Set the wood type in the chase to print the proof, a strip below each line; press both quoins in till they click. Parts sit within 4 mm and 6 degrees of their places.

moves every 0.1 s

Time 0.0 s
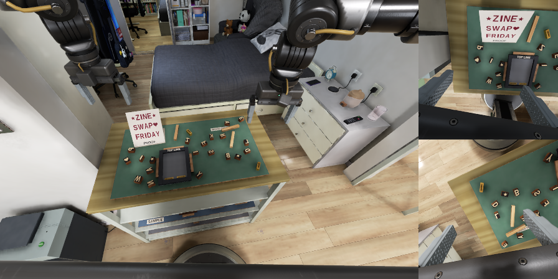C550 R548592347500600500400500501110e600513316 L422582358500600500600500499110e393499304

R500500500500500500460
R500500500500498500460 L501495497500501500500
R499500500500496500460e498496499 L502487494500503500500
R497500500500488500460e494486496 L507472482500508500500
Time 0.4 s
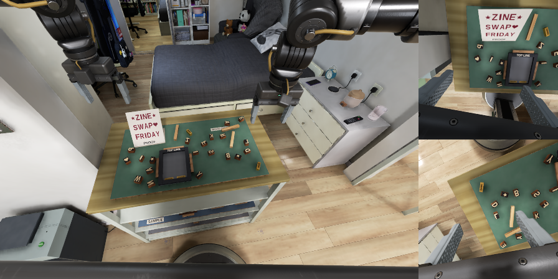C550 R548592347500600500400500497080e600513316 L422579356500600500600500497110e392498303

R495499500500477500460e489478493 L512457466500514500500
R493499501500464500465e488481495 L518446449500521500500e496461459
R491499501500455500500e488488498 L522440436500527500500e498455448
R490499502500449500500e488492500 L523443435500527500500e500459447
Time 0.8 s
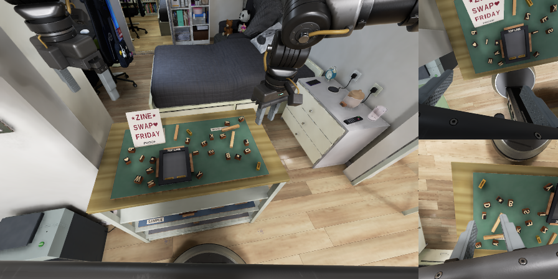C550 R545592348500600500414500449038e595506315 L430558336500600501594500467110e391485289

R490500503500447500500e487492500 L520452443499524500500e500470455
R490505504500447500500e488495501 L514467460499518500500e501481469
R489513505500446500500e489504506 L508481477499511500500
R489527504500446500500e490513510 L503493490
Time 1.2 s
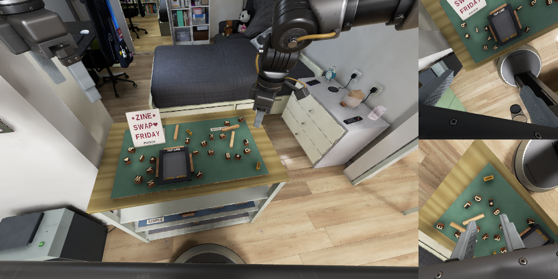C550 R541595349500600500470500405038e590505316 L435546322500600501585501448110e391476275

R489540504500447500500e488519513 L501498497499501500500
R490552504500447500500e485525516
R489559503500446501500e483529517
R489563503500447501500e482536518
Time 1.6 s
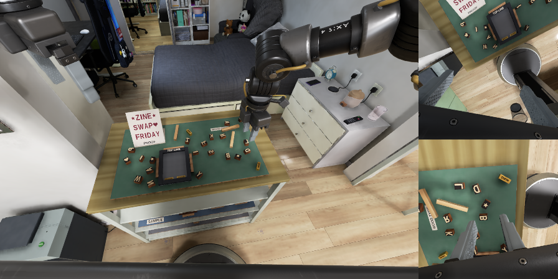C550 R537616350500600499541499409038e584514321 L435546321500600500585500448110e391475274

R490564503501448500500e485545518
R491561503501453500500e487547516
R493553502500462500500e488542512
R495541502500473500500e491534508
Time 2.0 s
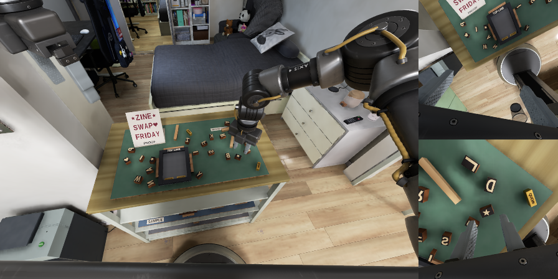C550 R533639351501600499585499448038e578531327 L435546321500600500585500448110e391475274

R497528500501484501500e499526504
R499515500e503518502
Re503509501
R500500500500500500500 L501499500
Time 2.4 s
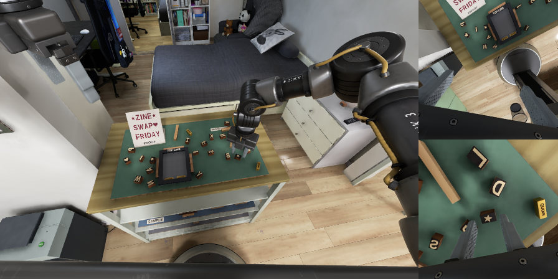C550 R533645352500600500590500456038e578539329 L435546321500600500585500448110e391476274

R500500500
hold
R500500500
R500503500
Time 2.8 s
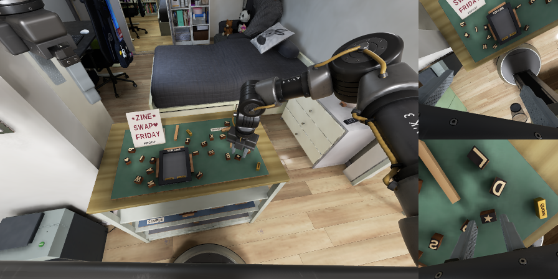C550 R533645351500600500590500456038e578539329 L435547321500600500585500448110e391476274

R500506500
R500510500
R500511500
R500509499
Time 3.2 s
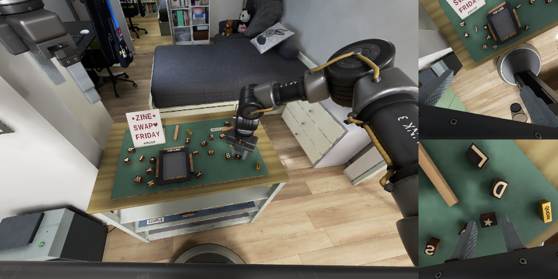C550 R533649352500600500590500456038e577542329 L435547321500600500585500448110e391476274

R500506499
hold
hold
R500499500500500500476
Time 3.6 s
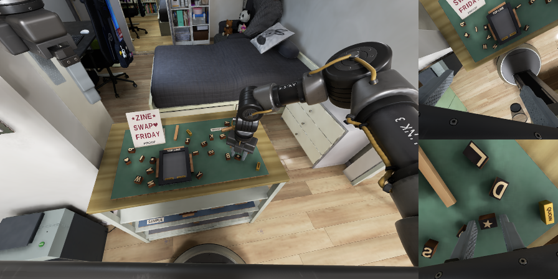C550 R533650351500600500590500456038e577543329 L435546321500600500585500448110e391476274

hold
hold
R500500500
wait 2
R500493500
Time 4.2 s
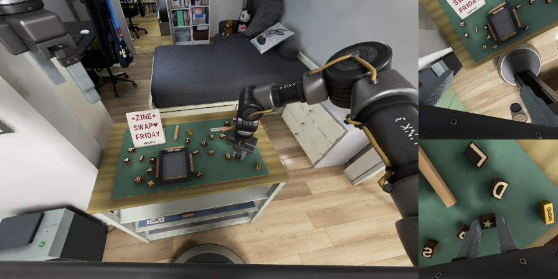C550 R533650351500600500590500456026e577543329 L435547321500600500585500448110e391476274

R501485500500499500500
R507473498500495500500
R515465494500489500500
R525459491500481500500
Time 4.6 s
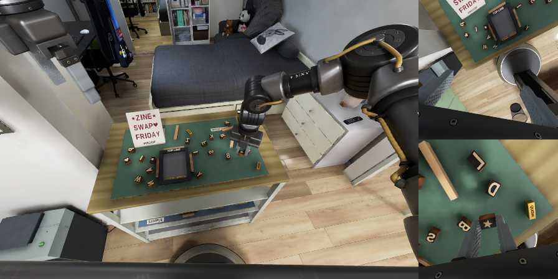C550 R537639350500600500594500465026e581536328 L435547321500600500585500448110e391476274

R531460488500477500500
R526468490499481500500
R516478494499488500500
R507489498
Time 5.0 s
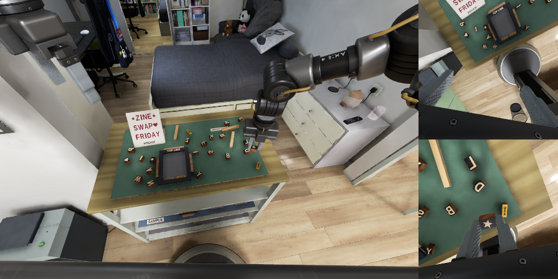C550 R545627347500600500599500488026e591524324 L435546321500600500585500448110e391476274

R502496499500498499500
hold
hold
hold
B500500502
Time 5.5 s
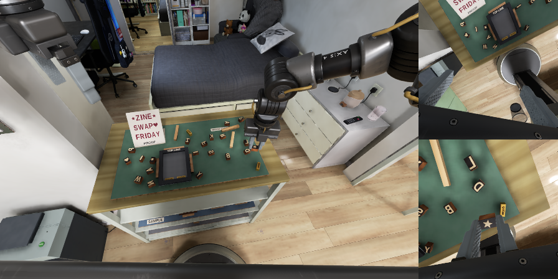C550 R546627347500600500599500488026e591523323 L435546321500600500585500448110e391476274

B500500510
B500500522
R498500500 B500500534
L498500499 B500500545
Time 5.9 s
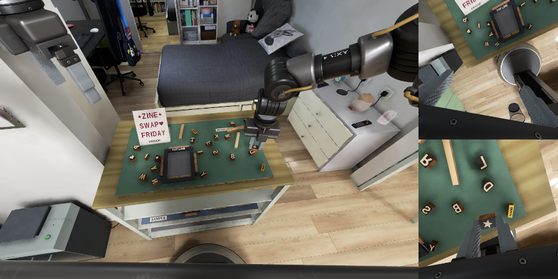C550 R545627347500600500599500488026e589524324 L435546321500600500585500448110e390476273

B500500555
L498500499 B500500563
R499500500500499500500 B500500570
B500500577
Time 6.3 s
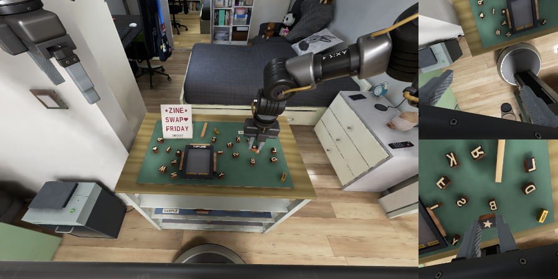C550 R545627347500600500599500489026e591524323 L434547321500600500585500448110e390476274

R499499500 L499500499 B500500580
Re498497499 B500500583
B500500584
B500500581
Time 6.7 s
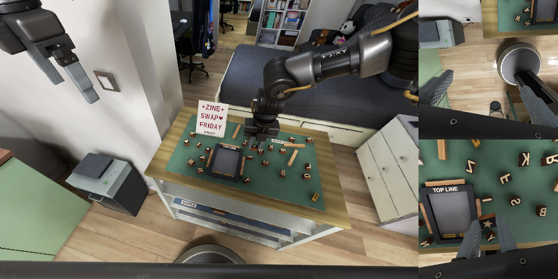C550 R545627347500600500599500489026e590522323 L434546321500600500585500448110e391476274

B500500579
B500500575
B500500569
B500500560
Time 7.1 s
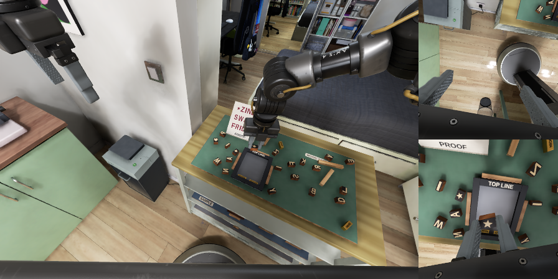C550 R545626347500600500599499489026e588522325 L434546321500600500585500448110e390476271

B500500552
B500500541
R502500500 L502499500 B500500530
B500500519
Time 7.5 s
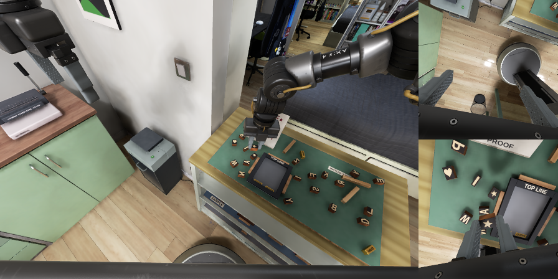C550 R545626347500600500599499489026e590522323 L434546321500600500585500448110e391476274

R502500500500501501500 L502500501 B500500507
hold
hold
R500500499
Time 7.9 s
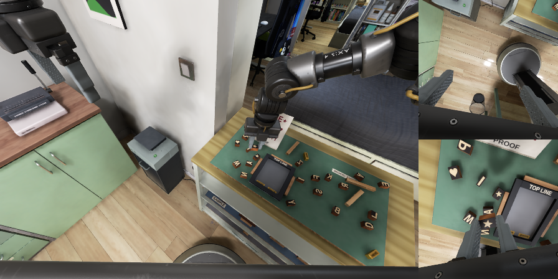C550 R545627347500600500599500488026e591523323 L435546321500600500585500448110e391476274

R500500499
hold
hold
hold
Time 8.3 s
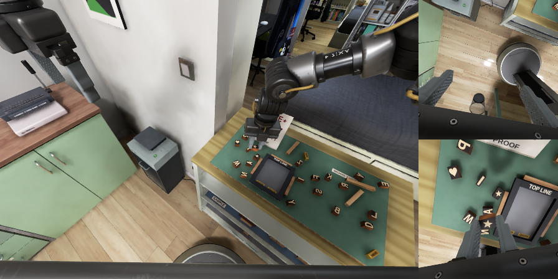C550 R546627347500600500599500488026e591523323 L435546321500600500585500448110e391475274

R504500499500497500500
R510500496500492500500
R525500491500480500500e528504492
R540503486500467500500e542507487
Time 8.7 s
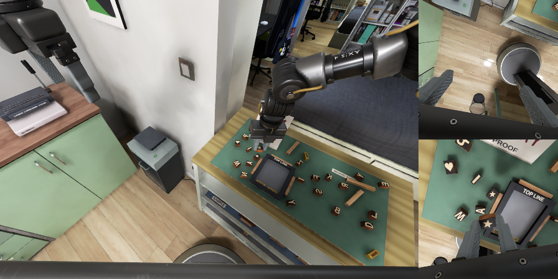C550 R552627345500600500600500507026e596523321 L435546321500600500585500448110e392475274

R557512481500455500500e559518480
R565521478500449500500e562526475
R562529478500450500500e560534473
R550531482500458500500e546533476
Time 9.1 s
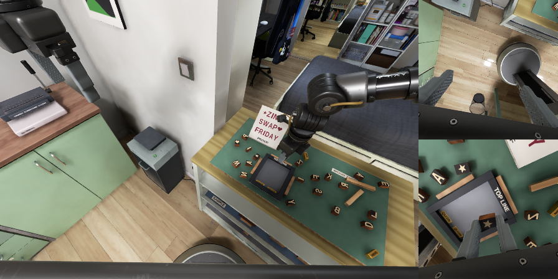C550 R575635337499600500575501566026e618532313 L435546321500600500585500448110e391476274

R532527488500472500500e529529484
R517519494500485499500e516523491
R506510498
R501504499500498500500
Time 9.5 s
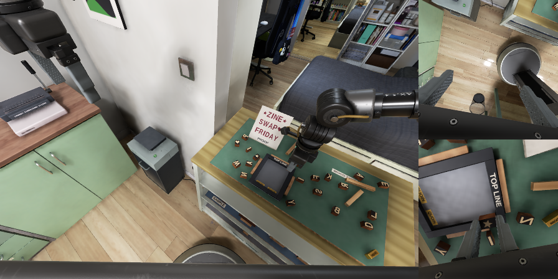C550 R582642334500600500561500579026e627542308 L435546321500600500585500448110e391476274

hold
hold
R500500500
R499502500
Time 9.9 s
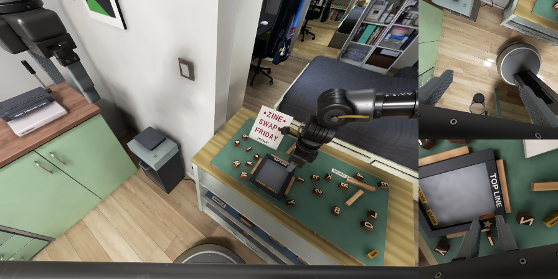C550 R582642334499600500561500580026e627542308 L435546321500600500585500448110e391476274

R498505500
R498508500
R499511500501500501500
R501512500
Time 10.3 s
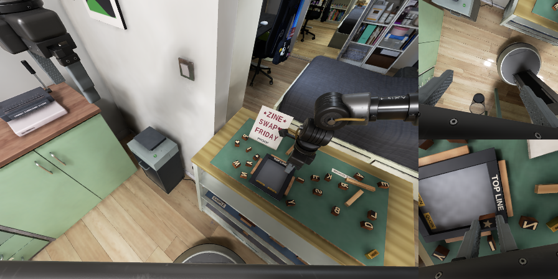C550 R582646334499600500561500580026e627544308 L435546321500600500585500448110e391476274

R502512500
R502508500
R502504500
R502501500
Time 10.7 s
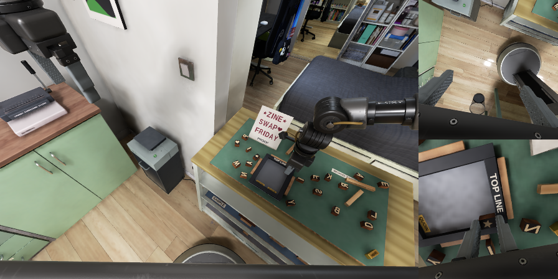C550 R582649334499600501561500580026e627546308 L435546321500600500585500448110e391476274

hold
hold
hold
R500500500500500499510
R500500500500500499505
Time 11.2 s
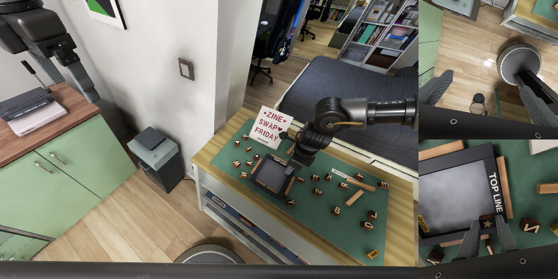C550 R583649334499600501561500579030e627546308 L435546321500600500585500448110e391476274

hold
hold
hold
hold
R500498500
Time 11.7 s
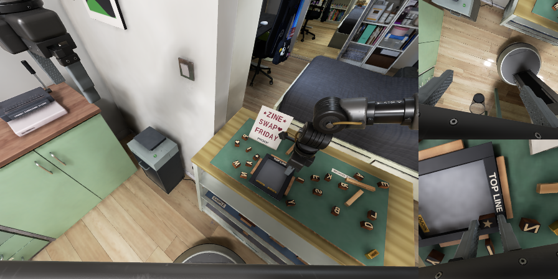C550 R583649334499600501561500580031e627546308 L435546321500600500585500448110e391476274

R501493500
R507488503500505500500
R516483509500512500500
R527486515499520500507
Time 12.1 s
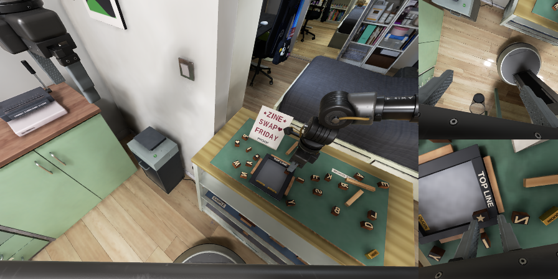C550 R587644337499600501568500573031e629544307 L435546321500600500585500448110e391476274

R534494519499526500500
R533502518499525500500
R523506513500518500500
R512505507500509500500
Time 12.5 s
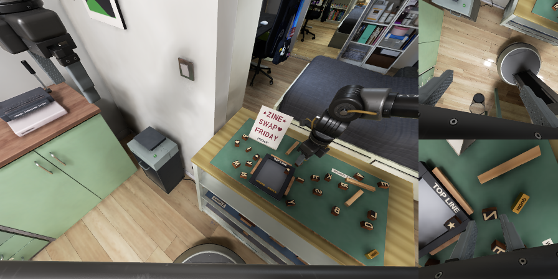C550 R597644342499600500586501551038e632545303 L435546321500600500585500448110e391476274

R504503502
hold
hold
hold
R500503500500501499500
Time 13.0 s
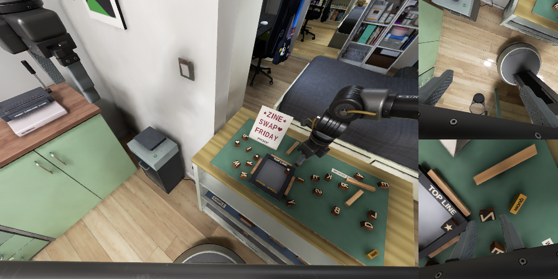C550 R598645343499600500587501549038e633545303 L435546321500600500585500448110e391476274

R499506499
R499510499
R500511500
R500509500
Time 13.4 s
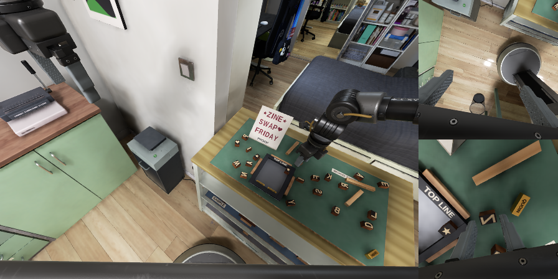C550 R598648343500600499588500548038e632547304 L435546321500600500585500448110e391476274

R500506500
hold
hold
hold
R500500500500500500476
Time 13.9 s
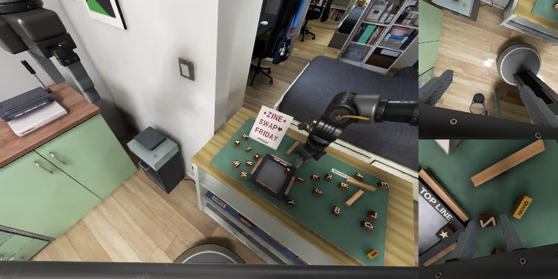C550 R598650343500600500588500548038e632548304 L435546321500600500585500448110e391476274

hold
hold
hold
hold
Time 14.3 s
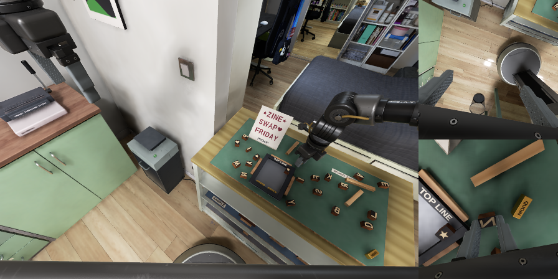C550 R598650343500600500588500548026e632548304 L435546321500600500585500448110e391476274

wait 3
R500495500
R500490500
R499483500500502500500e502487498
R498480499500506500500
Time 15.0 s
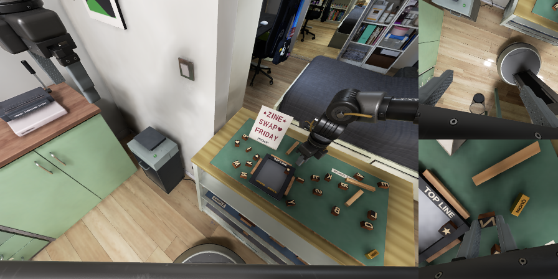C550 R598647343500600500588500548026e632546304 L435546321500600500585500448110e391476274

R496482499500515500500
R494487498500525500500
R491493497500537500500
R488497497500547500500
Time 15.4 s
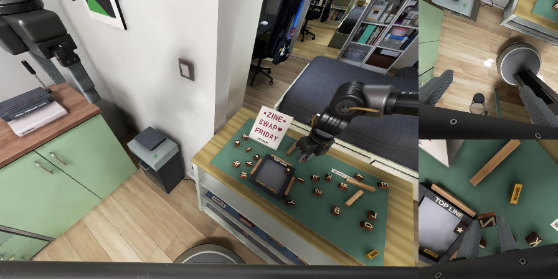C550 R596641343500600500597500525026e633544303 L435546321500600500585500448110e391476274

R486500496500552500500e496503504
R486500496500554500500
R485499496500554500500
R486499496499555500500
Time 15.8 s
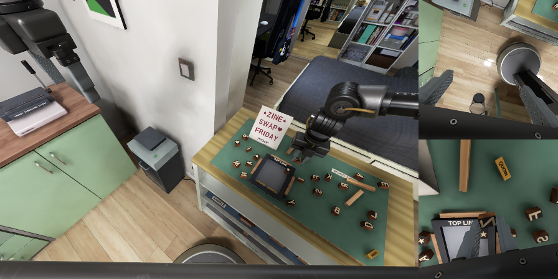C550 R590641341500600500585500448026e632546304 L435546321500600500585500448110e391476274

R486500496499554500500
R486500496500555500500
R486500496500555500500e495504504
R486500496500555500500e492496506
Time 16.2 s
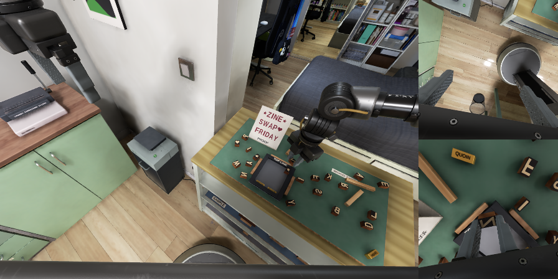C550 R585641339500600500528500404026e630549306 L435546321500600500585500448110e391476274

R486500496500554500500e491495507
R486500496499553500500e492499507 Le500500499
R488501497499546500500e495503506
R491503497500537500500
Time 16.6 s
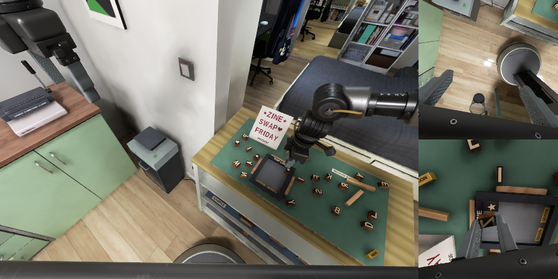C550 R579641338500600499459499409026e627548309 L435546321500600500585500448110e391476274

R494504498500524500500
R497504499500513500500
R499503500
hold
